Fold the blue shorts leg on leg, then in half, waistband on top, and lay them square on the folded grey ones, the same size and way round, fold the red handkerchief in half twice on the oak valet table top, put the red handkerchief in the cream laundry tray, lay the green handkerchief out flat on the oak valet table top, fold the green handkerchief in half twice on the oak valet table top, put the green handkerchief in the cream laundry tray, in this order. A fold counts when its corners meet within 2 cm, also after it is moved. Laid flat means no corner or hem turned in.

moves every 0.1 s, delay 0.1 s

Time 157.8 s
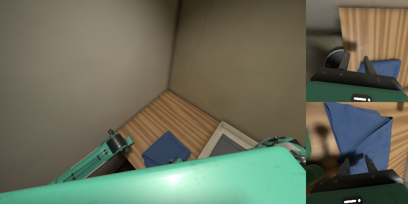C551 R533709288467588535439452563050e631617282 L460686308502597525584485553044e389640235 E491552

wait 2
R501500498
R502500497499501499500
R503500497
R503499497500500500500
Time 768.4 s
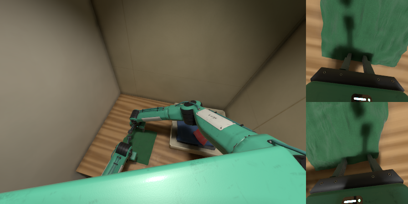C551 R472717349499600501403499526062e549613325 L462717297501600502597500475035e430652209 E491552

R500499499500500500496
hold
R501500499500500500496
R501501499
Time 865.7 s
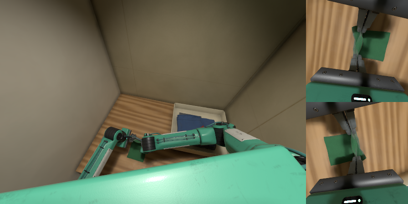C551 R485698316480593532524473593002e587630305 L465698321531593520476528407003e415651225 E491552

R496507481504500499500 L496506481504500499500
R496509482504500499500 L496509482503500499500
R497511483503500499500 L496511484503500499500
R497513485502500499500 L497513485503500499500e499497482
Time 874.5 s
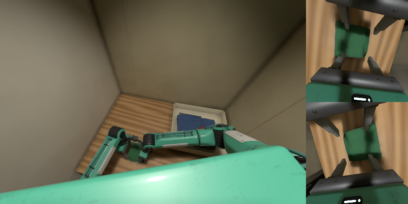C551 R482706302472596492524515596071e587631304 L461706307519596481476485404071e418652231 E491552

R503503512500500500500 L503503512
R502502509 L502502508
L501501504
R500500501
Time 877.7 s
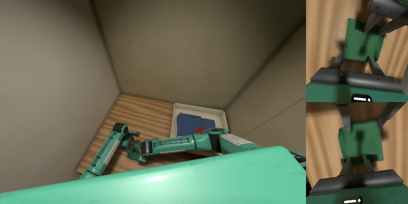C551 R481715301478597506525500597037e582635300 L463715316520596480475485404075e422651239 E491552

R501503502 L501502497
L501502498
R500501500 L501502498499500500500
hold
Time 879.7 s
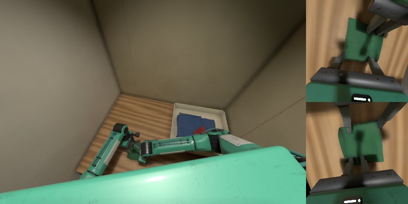C551 R481716301478597506525499597023e582636299 L463715316520596480475485404075e422651239 E491552

R500502497500500500497
R500501497
hold
R500502498
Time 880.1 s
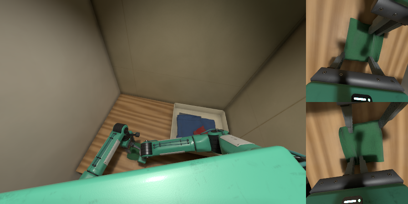C551 R481716300478597506525499597016e582636299 L463715316520596480475485404075e422651239 E491552

hold
R500501498
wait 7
R501501498500500500504
hold
R500501497499500500504
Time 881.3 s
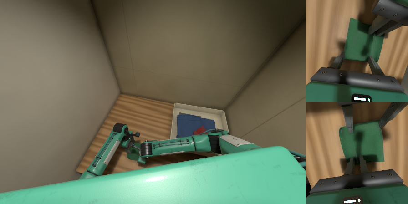C551 R481716300478597506525499597020e582636299 L463715316520596480475485404075e422651239 E491552

R500501496
R500501496500500500505
R500501496
R499501496500499500504
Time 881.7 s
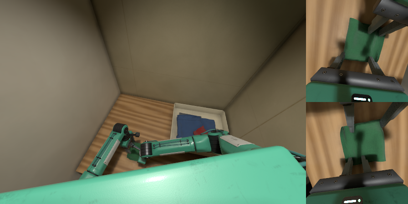C551 R481716299478597506525500597028e582636298 L463715316520596480475485404075e422651239 E491552

R499501496
R500501496500500500504
R500501496
R500501496
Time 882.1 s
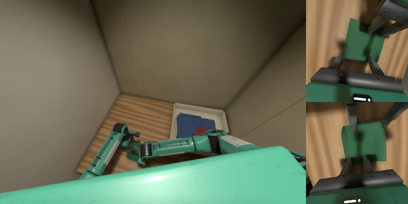C551 R480716298478597506525500597036e582637298 L463715316520596480475485404075e422651239 E491552

hold
hold
R500502498
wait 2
R500501498499500500495
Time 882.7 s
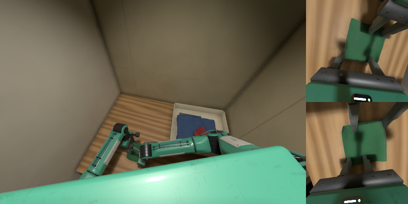C551 R480716298478597506525500597036e581637298 L463715316520596480475485404075e422651239 E491552

R500501497
R500502497500500500494
R500501496
R500501496500500500496
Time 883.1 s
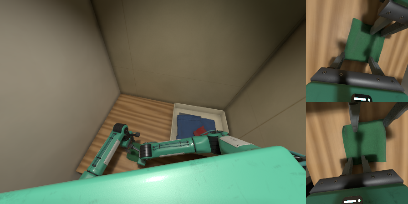C551 R480716297478597506525500597027e581637298 L463715316520596480475485404075e422651239 E491552

R500501496
R500501496499500500495
R500502496
R500501496500500499497
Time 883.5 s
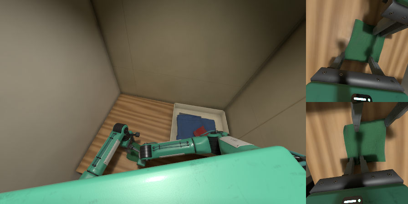C551 R480716296477597505525501597019e581637297 L463715316520596480475485404075e422651239 E491552

R500501496
R499501496
R500501497
R500501497499500500505
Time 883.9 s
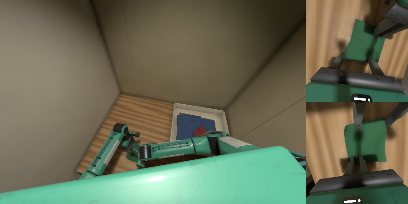C551 R480716295478597506525500597016e581638297 L463715316520596480475485404075e422651239 E491552

hold
R500502497500500500508
R500501497
R500501496500500500504
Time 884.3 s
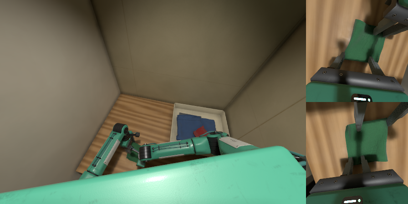C551 R479716295478597506525500597025e581638297 L463715316520596480475485404075e422651239 E491552

R499501496501500500500
R499501496501500500504
R499502496501500500500
R500501496
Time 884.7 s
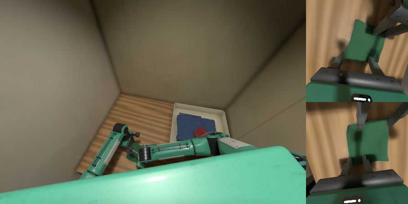C551 R479716294478597507525499597033e580638296 L463715316520596480475485404075e422651239 E491552

R500501496501500499500
hold
R500502497
R501502497500500500503
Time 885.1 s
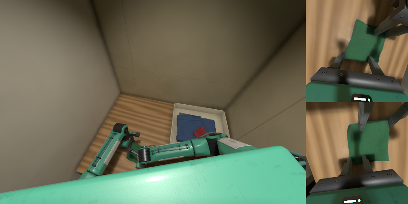C551 R479716293479597508525497597033e580639296 L463715316520596480475485404075e422651239 E491552

R501501497500500500503
hold
R501501498500500500497
hold
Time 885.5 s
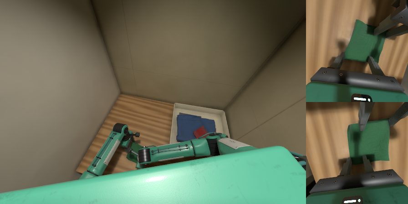C551 R479716293479597508525497597033e580639295 L463715316520596480475485404075e422651239 E491552

hold
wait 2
R501501499501500499500
R501501499505500499500
R501500499507499498508
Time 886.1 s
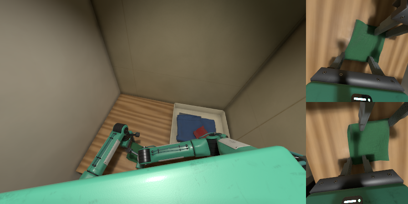C551 R479716293479597510525496597033e580639295 L463715316520596480475485404075e422651239 E491552

R501501501506499498500
R501501503504500499513
R502501504
R503501504500500500510
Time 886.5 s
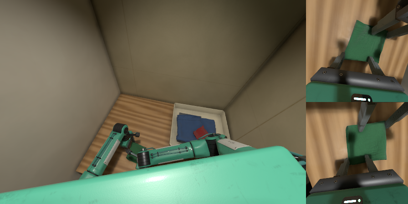C551 R479715294480597517524488596051e579639295 L463715316520596480475485404075e422651239 E491552

R503501506499500500500
R502501505498500500511
R503501505498500500500
R503501504498500500509
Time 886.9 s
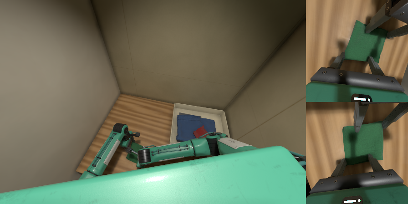C551 R480715297480597515525491596071e580638296 L463715316520596480475485404075e422651239 E491552

R503501505
R502501504499500500507
R502500504
R501500503499500501504
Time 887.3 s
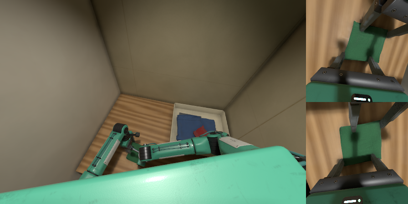C551 R481715299480597512525493597087e581638297 L463715316520596480475485404075e422651239 E491552

R501501503
hold
R501500501
hold
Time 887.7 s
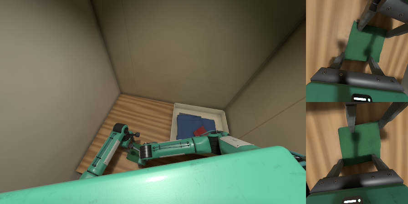C551 R481716300479597511525494597091e582637298 L463715316520596480475485404075e422651239 E491552

hold
hold
R500500500501500499505
R500500501
R501500502501500499505
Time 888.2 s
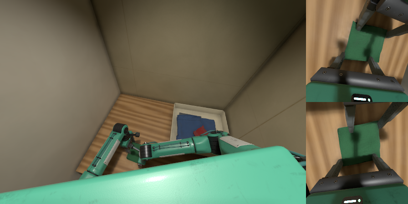C551 R481715300480597512525493597096e582637298 L463715316520596480475485404075e422651239 E491552

R501500502501500500500
R501501502501500500505
R501501502500500500500
R501501501
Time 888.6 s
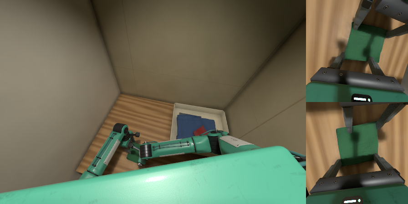C551 R481715301480597512525493597105e582637298 L463715316520596480475485404075e422651239 E491552

hold
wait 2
R501500500499500500500
R500499500498500501500
R500498500496500502500
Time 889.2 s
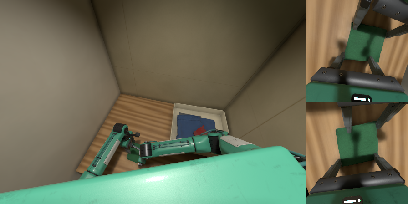C551 R481715302480597511525495597105e582636299 L463715316520596480475485404075e422651239 E491552

R500496499495500502500
R501496501495500501500
R501498503496500501500
R501499504497500501500
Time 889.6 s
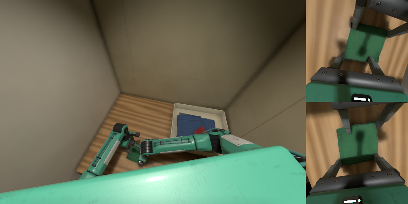C551 R481714302478597504525502597105e583635300 L463715315520596480475485404075e422651239 E491552

R501499504497500501500
R501500503
R501501503498500500500
R501501501
